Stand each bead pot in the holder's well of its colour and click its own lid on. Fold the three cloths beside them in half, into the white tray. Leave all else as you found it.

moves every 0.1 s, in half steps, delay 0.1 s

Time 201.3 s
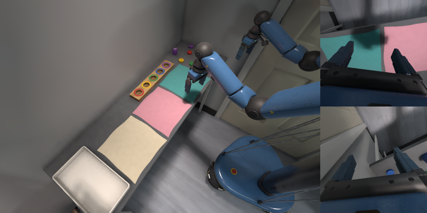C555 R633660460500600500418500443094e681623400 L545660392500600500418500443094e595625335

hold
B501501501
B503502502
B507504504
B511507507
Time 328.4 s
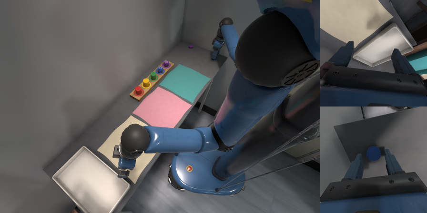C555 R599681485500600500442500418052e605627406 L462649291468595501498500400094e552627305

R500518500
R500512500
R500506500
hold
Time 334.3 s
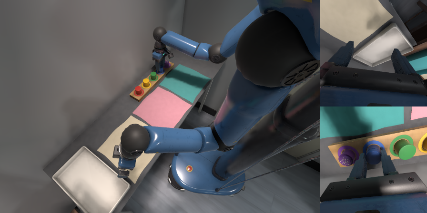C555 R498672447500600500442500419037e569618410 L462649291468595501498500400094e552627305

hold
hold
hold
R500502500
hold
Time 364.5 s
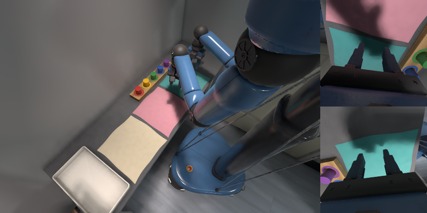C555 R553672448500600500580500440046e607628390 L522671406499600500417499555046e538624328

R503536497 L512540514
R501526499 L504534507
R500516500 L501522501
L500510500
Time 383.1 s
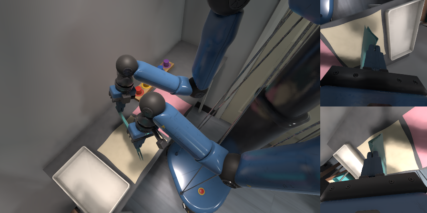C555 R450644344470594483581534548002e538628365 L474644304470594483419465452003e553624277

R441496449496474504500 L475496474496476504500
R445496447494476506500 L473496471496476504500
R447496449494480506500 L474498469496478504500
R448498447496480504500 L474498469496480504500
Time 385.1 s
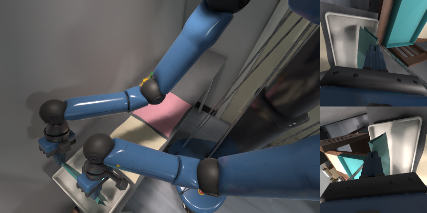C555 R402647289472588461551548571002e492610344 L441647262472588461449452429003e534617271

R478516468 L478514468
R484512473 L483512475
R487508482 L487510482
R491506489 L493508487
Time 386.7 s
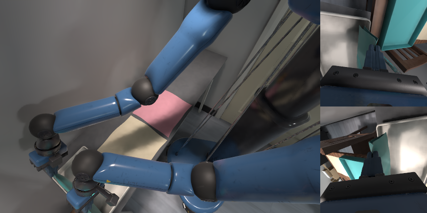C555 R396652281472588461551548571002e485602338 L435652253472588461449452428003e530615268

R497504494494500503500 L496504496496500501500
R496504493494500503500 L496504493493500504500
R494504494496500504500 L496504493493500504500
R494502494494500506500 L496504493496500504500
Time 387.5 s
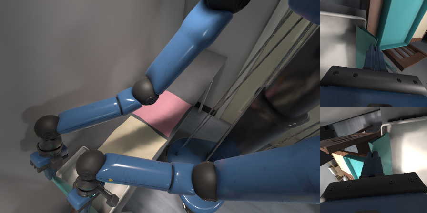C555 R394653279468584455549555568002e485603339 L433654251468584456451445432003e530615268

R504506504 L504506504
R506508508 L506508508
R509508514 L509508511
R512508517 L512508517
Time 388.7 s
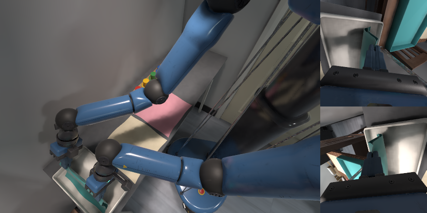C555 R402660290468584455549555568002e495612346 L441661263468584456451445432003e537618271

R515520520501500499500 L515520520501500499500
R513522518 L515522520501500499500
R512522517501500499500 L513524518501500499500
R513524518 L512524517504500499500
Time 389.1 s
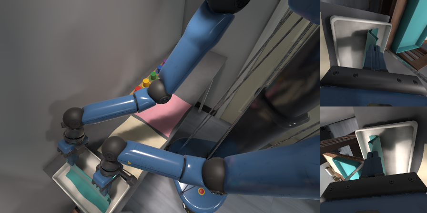C555 R405665294469585456549553569002e498615348 L444665267469585457451447431003e539619272

R512526517504500499500 L510524515
R512524514 L510524515501500499500
R510526513503500497500 L512526514503500497500
R507528513503500497500 L512528511
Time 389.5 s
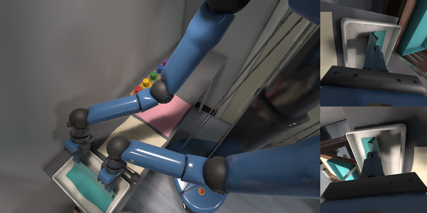C555 R408671298470586458550551570002e500616350 L446671270470586458450449430003e541620273

R507528510 L509528511504500499500
R507528510504498499500 L507528510504500499500
R506524508 L506524506
R504520507 L504520504501500499500
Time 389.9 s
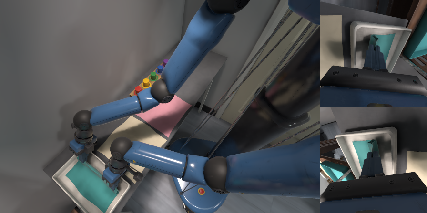C555 R409677300472587460550549571002e501617350 L448677272471587460449451429003e541620273

R504516504 L503516503
R500512503 L503514503
R500508503 L503510503
R500504500
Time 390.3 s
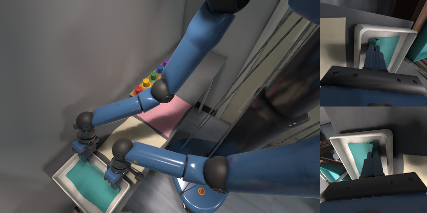C555 R410681301472587460550549572002e501617351 L449681273472588461449452429003e541620273

L500500500
L500500500
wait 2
R501498501 L501498501
R503496503
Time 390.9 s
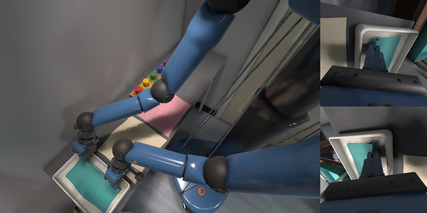C555 R410681301472587460550549572002e501617350 L449681273472588461449452429003e541620274

R503496506 L503496503
R503494506 L506492506
R506492506 L504492507
R506492506 L503494506
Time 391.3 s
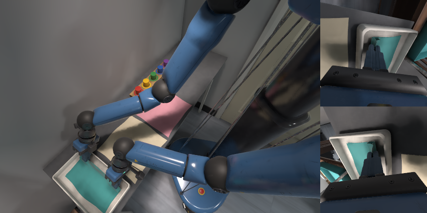C555 R411680302472587460550549572002e502617351 L449680274472588461449452429003e542620274

R503496506 L504494504
R501498504501500499500 L503496503
hold
hold
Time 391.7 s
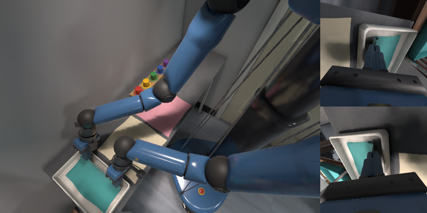C555 R411679303472588461551548572002e503618352 L450679275472588461449452429003e542620274

hold
R500498500500500500512 L500498500500500500512
hold
hold
hold
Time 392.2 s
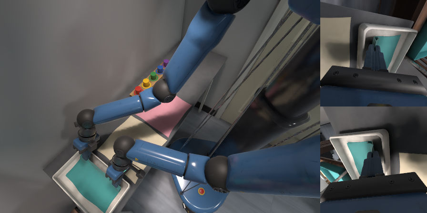C555 R411679303472588461551548572002e502618352 L450679275472588461449452429009e542620274

hold
R501500499
hold
hold
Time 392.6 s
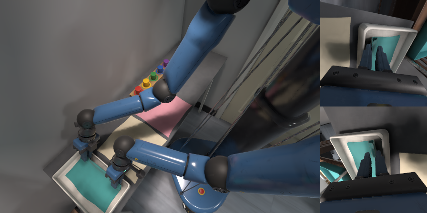C555 R411679303472588461551548572014e502618352 L450679275472588461449452429015e542620274

hold
R501498501 L501498501
R501494501 L501494501
R501488504 L503488503
R503484506 L504484504
R506480506 L506480506501500499500
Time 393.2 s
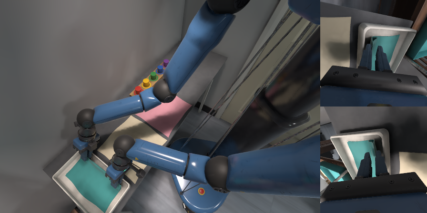C555 R411678303472588461551548572014e503618352 L450678275472588461449452429015e543621274

R504476507501500499503 L507478507501500499503
R506476508 L506476508501500499500
R506476506501500499510 L504476507501500499509
R506476506501500499500 L504476507503500497500
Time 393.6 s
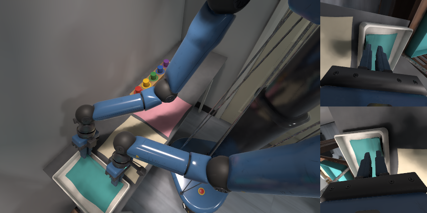C555 R412673305473588462551547572014e504619353 L451673277473588462449453428015e543621274

R504476507504500499508 L506478506503500497514
R504480507 L504478504504500499500
R503482503503500497500 L504482504
R503488503 L501488504501500499500
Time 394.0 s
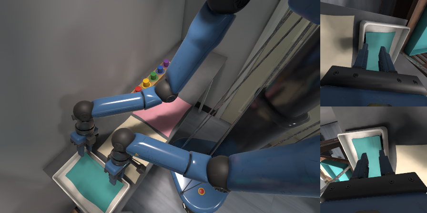C555 R413668306474589463551545573028e505619353 L452668278474590464448456427029e543621274

R501492501 L500494503
L500496500
R500498500
hold
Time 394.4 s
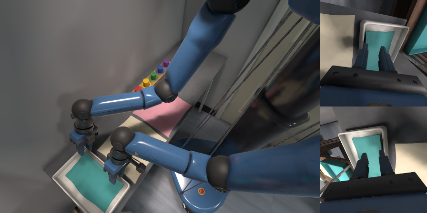C555 R414666306475590464552544573028e504619353 L452666279475590465448456427029e543621274

hold
R503500503501500499503 L503500503501500499503
R506500506501500499504 L507500507501500499504
R510498513504500499500 L512498514504500499500
R517500519507500496507 L517498519506500497504
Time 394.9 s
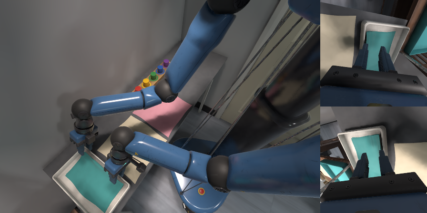C555 R414666307475590465552543573028e505619353 L453666279475590465447457427032e543621274

R526500525508502494500 L524500524508500494500
R530498532510502493504 L527500529510500493504
R535498536511500491500 L533498535511502491500
R538500539513500490504 L538500539513502490504
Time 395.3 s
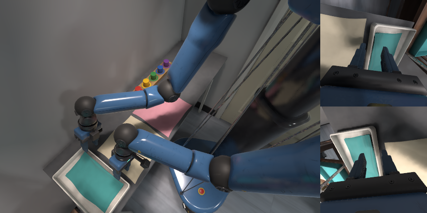C555 R419666312479593471555536576039e508620354 L458666285479593471446464424039e545621275

R538502542513502490500 L538500539514502488500
R540502542515502490500 L538502539514502488500
R542506543517502488500 L539508540517500488500
R545514543517502488500 L543514542517500488500
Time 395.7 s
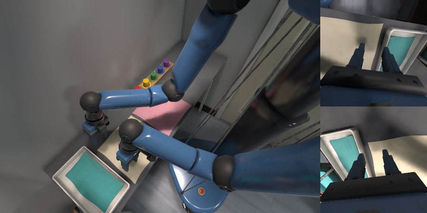C555 R428666321485597481558524578043e512622356 L466666293486597481442476422043e548622275

R543522542518502487500 L542520540517502488500
R540528539515502487503 L539528537517502488503
R532532531513500490500 L532532531514502488500
R523534525511500491500 L522534524511500491500
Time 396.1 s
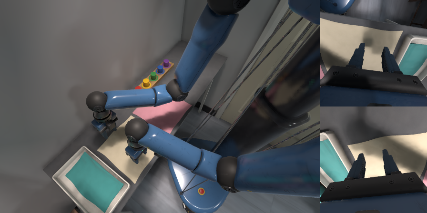C555 R437671331494600493560509579043e516624358 L475671302494600493440491421043e551623274

R516536518508500494500 L514536517508500494500
R510538510504500496500 L510538510
R506534506 L506534506501500499500
R501528504503500500500 L504528504501500499500
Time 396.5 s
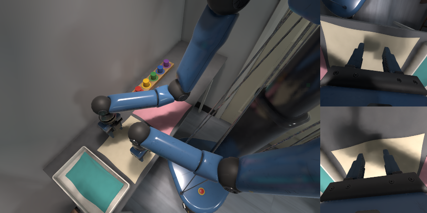C555 R441679335500600499561501580046e518624358 L479679306499600499439499420046e552624274

R503520503 L501520501
R501512499 L500512500
R500506500 L500506500
R500504500 L500504500
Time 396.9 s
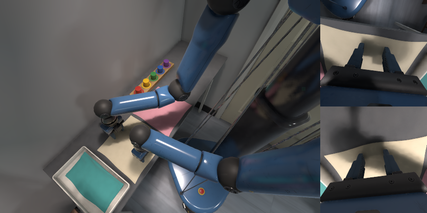C555 R442684335500600500561500580046e518624358 L480684307500600500439500420046e552624274

R500504500 L500506500
R500506500 L500506500
R500504500 L500504500
R500504500 L500502500
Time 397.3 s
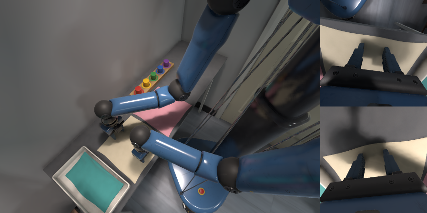C555 R442685335500600500561500580046e518624358 L479685307500600500439500420046e552624274

R500502500500500500497 L500502500
R500502500500500500509
hold
hold
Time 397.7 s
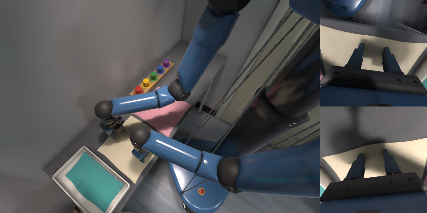C555 R442685335500600500561500580044e518624358 L479685307500600500439500420046e552624274

hold
hold
R500502500499500499496 L500502500500500500494
hold
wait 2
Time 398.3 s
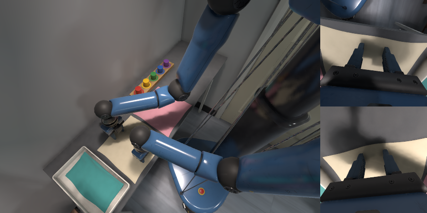C555 R442685335500600500561500580043e518624358 L479685307500600500439500421042e552624274

hold
hold
R500502500500500500494 L500502500500500500495
hold
hold
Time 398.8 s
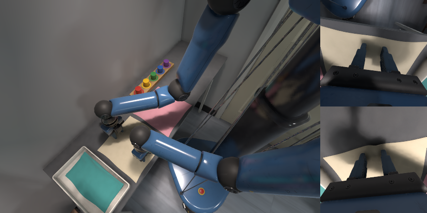C555 R442685335500600500561500580036e518624358 L479685307500600500439500421036e552624274

hold
R500502500500500500494 L500502500500500500494
hold
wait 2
R500502500500500500495 L501502499500500500494
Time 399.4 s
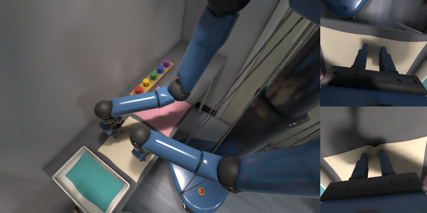C555 R442685335500600500561500580031e518624358 L479685307500600500439500420031e552624274

hold
hold
hold
R500502500500500500494 L500504500500500500495
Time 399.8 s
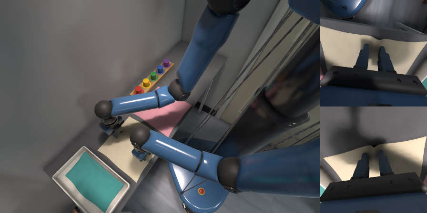C555 R442685335500600500561500580026e518624358 L480685307500600500439500420025e552624274

hold
hold
hold
R501502499500500500494 L500504500500500500494
hold
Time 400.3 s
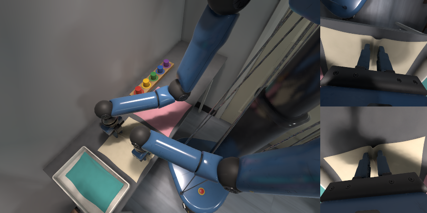C555 R442685335500600500561500580021e518624358 L480685307500600500439500420021e552624274

hold
R500502500
R500502500499500499495 L501504499500500500494
hold
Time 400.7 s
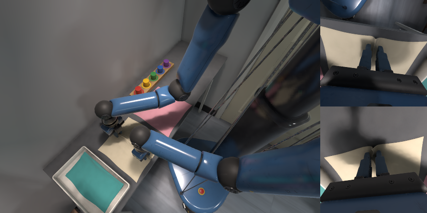C555 R442685335499600500561500580011e519624358 L480685307500600500439500420011e552624274

hold
hold
R500502500500500500497 L501504499500500500497
R500502500500500500504 L501504499500500500497
L500504500500500500497
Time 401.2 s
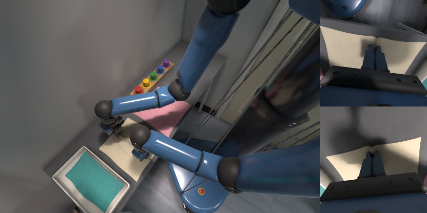C555 R442685335500600500561500580007e518624358 L480685307500600500439500420007e552624274

hold
R500504500500500500490
hold
hold
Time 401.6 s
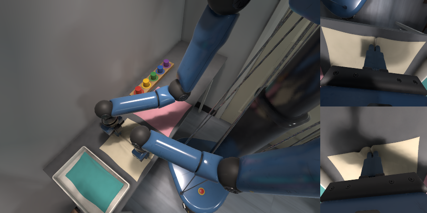C555 R442685335500600500561500579002e518624358 L480685307500600500439500420002e552624274

hold
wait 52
R500500500 L501502499
R500496500 L501498499
R500490500 L500490500
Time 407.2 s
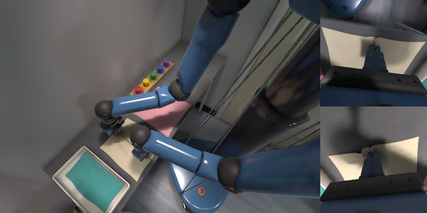C555 R442685335500600500561500579002e519624358 L480685307500600500439500420002e553624274

R500482500 L500482500
R500476500 L500476500
R500470500 L500470500
R500464500 L500464500499500501500
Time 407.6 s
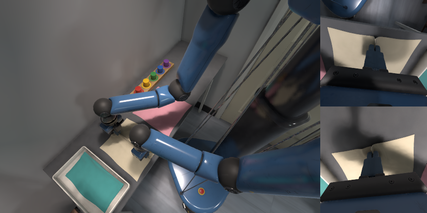C555 R442681335500600500561500580002e519624358 L480681307500600500439500420002e553624274

R500458500499500501500 L500458500
R500456500 L500458500497500500500
R500458500496500501500 L500456500496500501500
R499456499493500504500 L500456500493500504500
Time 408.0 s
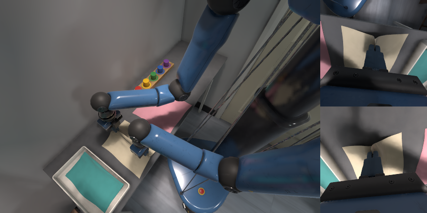C555 R442672335499600498561502580002e519624358 L479672307499600499439498420002e552624274

R500456500490500507500 L499456499490500507500
R499456499487500510500 L497456497487500510500
R497456497485500513500 L497456497483500512500
R497456494482500513500 L497456497482500513500
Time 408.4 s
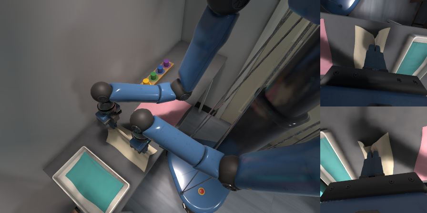C555 R441662335492599490560513579002e520625360 L479662306492599491440488421002e552624275

R494458494483500512500 L496458496482500513500
R493462493485498510500 L493460493483500512500
R490462490486498512500 L490460490485500510500
R487462488486500512500 L488462489487498510500
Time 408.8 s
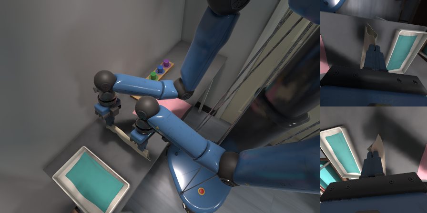C555 R440653334483596478558528577002e523626361 L478653305483596478442472424002e552623278

R486464483486500509500 L486466486487498510500
R484468482486498509500 L487470485487500510500
R484472485489498509500 L486474486489500509500
R488478489493500507500 L487480488492498506500
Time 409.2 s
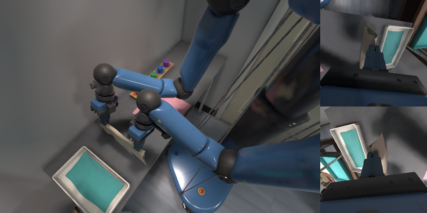C555 R437645330477592468555540574002e522625362 L475646302476592469445461426002e551622280

R490484490494500506500 L490486490493498504500
R493490493494500503500 L493490493494500503500
R496492496 L496494496497500503500
hold
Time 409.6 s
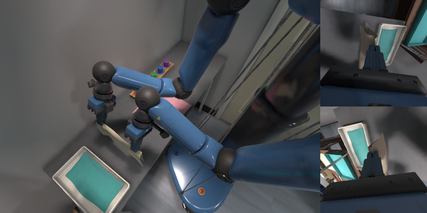C555 R435642328474590464553544572002e521625362 L473643300474590465447456428002e550622281

hold
hold
hold
hold
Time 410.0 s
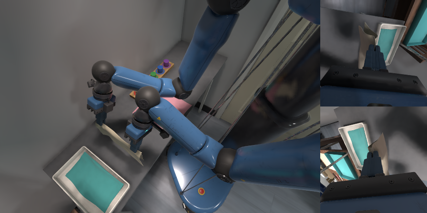C555 R435642328474590464553544572002e520625361 L473642300473589464447455428002e550622281

hold
hold
hold
R497500497 L499498499
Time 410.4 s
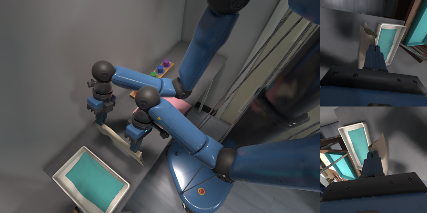C555 R435642328474590464553544572002e520625361 L473643300473589464447455428002e550622281

R494500494 L496498496
R491498492499500501500 L491498492
R487498488 L490496487499500499500
R483500481499498501500 L484496482
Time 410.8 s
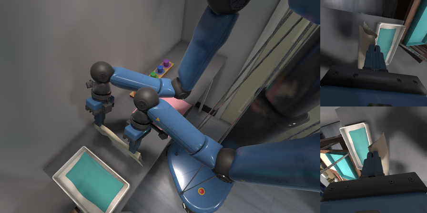C555 R433642327473589464553545572002e520625361 L471642299473589464447455428002e549622280

R477500475 L477498478499498501500
R471498472499498501500 L473498474497498503500
R468498469497500503500 L471498469
R468498467497500503500 L470500468499500501500
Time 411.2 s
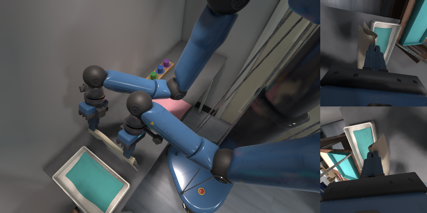C555 R428642321473589463552546572002e515623359 L466642293473589463448454428002e547621280

R470498465 L468500467499498501500
R470498465499500501500 L468498467497498503500
R468500467 L470498465
R470500465499500501500 L470500465
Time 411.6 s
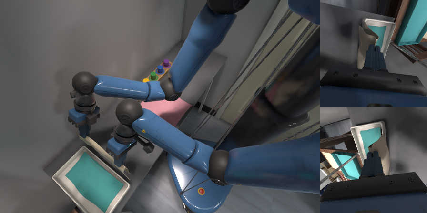C555 R420642313472588461551547572002e509621356 L459642286472588461449452428002e543620278

R470500465497500503500 L470502465499500501500
R470502465 L471502464
R471504464 L471504464499500501500
R471506464499500501500 L470506465
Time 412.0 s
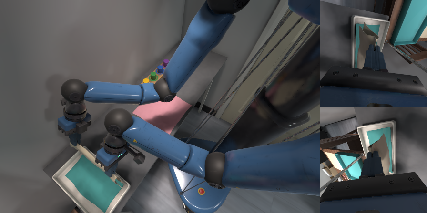C555 R414642305472587460551549571002e503618353 L452642278472588461450452428002e540619276

R471506464 L472508465497500500500
R471506464499500501500 L472508465
R472508465497500503500 L472508465499500501500
R474510464 L474510464497500503500
